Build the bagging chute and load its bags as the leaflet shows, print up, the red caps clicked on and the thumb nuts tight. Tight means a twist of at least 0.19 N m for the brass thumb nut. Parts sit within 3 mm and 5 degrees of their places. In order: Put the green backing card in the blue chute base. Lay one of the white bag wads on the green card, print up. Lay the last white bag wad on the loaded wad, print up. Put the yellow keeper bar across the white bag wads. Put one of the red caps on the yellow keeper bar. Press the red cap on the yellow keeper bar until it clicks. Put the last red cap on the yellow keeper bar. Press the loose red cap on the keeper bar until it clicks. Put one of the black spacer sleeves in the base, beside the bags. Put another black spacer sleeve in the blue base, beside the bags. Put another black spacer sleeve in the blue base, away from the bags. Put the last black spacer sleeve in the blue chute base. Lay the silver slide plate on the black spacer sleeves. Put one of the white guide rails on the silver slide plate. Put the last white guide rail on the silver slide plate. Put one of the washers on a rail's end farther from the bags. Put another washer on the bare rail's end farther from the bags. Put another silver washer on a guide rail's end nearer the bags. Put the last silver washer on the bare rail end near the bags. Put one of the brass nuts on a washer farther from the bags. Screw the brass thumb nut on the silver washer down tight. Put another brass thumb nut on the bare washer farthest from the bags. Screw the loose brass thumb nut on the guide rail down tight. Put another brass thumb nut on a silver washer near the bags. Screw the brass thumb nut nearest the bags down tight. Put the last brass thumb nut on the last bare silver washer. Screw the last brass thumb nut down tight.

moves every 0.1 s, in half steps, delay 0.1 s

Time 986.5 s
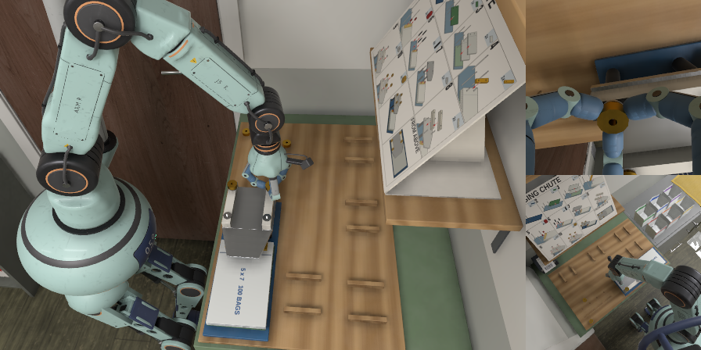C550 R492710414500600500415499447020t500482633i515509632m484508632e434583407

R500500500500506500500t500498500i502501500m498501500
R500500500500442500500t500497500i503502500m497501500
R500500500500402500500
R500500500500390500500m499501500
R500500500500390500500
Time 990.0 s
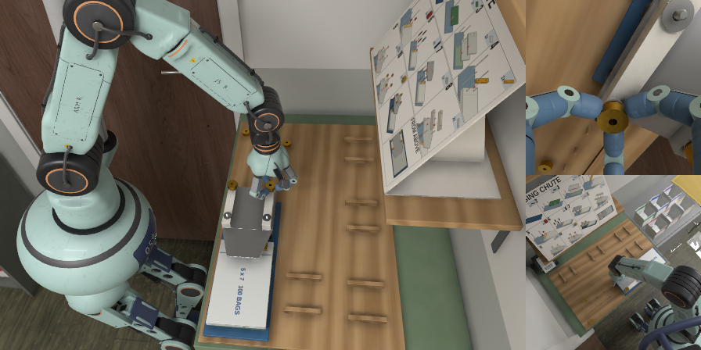C550 R492710414500600499401500513021t500481633i516509633m485509633e434583407

Rt500503498
R500500500500526500500i496498498
R500498500500572500500
R500498500500604500500
R500498500500616500500
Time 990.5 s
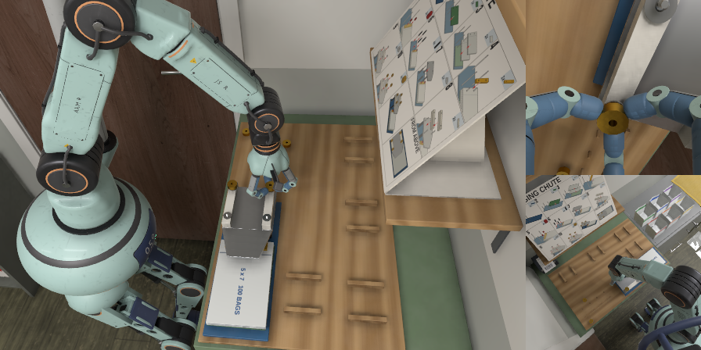C550 R492710414500600499412500547020t500482632i516509632m485509632e434583407

R500500500500616500500
R500500500500616500500
R499498499500616500500
R499498499500616500500
R500500500500614500500
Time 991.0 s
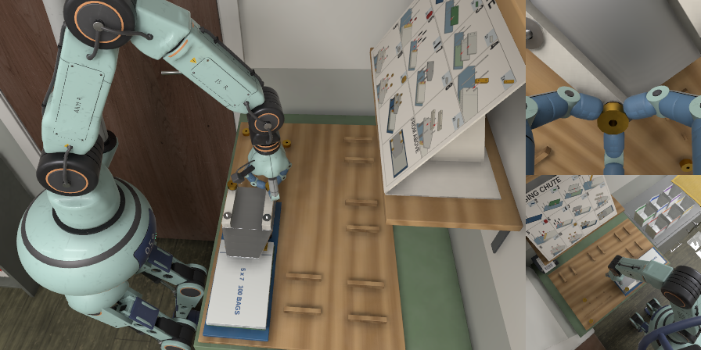C550 R492710414500600499502501600020t500482632i516509632m485510632e434583407

R500500500500616500500
R500500500500618500500
R500500500501614499500m504495497
R499498499501616499500
R499498499501618501500
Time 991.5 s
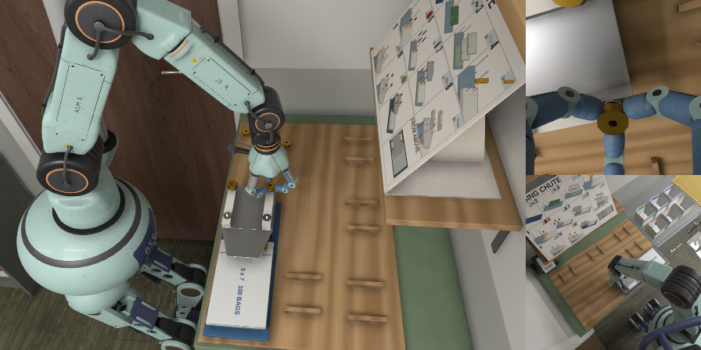C550 R492710414500600499589500546020t500482632i516508632m485509632e434583407

R499500499501618501500
R499500499500614500500
R499500499500616500500
R499500499500614500500t500502499i495499497m503496497
R499500499500618500500
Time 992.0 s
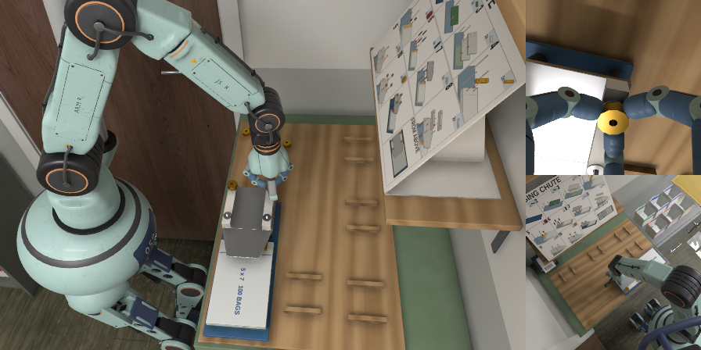C550 R492710414500600500581500441020t500482632i516508632m485509632e434583407

R499500501500616500500
R497500500500616500500
R497500500500616500500
R499500501500616500500
R500500500500616500500
